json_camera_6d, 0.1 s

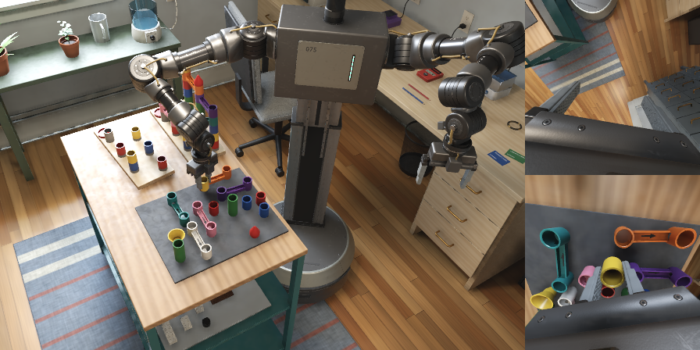R -214 27 1755, -3 71 71, 64 -53 56, 35. L 498 17 1342, -3 71 70, 99 10 -6, 110. Base. Camera 1368, 3 -70 -71
{"right": {"position": [-0.214, 0.027, 1.755], "rotation": [-0.768, -0.469, 0.437, 0.640, -0.528, 0.558], "gripper": 0.035}, "left": {"position": [0.498, 0.017, 1.342], "rotation": [0.112, -0.697, 0.708, 0.993, 0.100, -0.059], "gripper": 0.110}, "base": [0.000, 0.000, 0.000]}

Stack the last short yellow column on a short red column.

{"right": {"position": [-0.249, -0.014, 1.756], "rotation": [-0.767, -0.471, 0.436, 0.641, -0.529, 0.556], "gripper": 0.000}, "left": {"position": [0.497, 0.017, 1.342], "rotation": [0.112, -0.696, 0.709, 0.993, 0.099, -0.060], "gripper": 0.110}, "base": [0.000, 0.000, 0.000]}
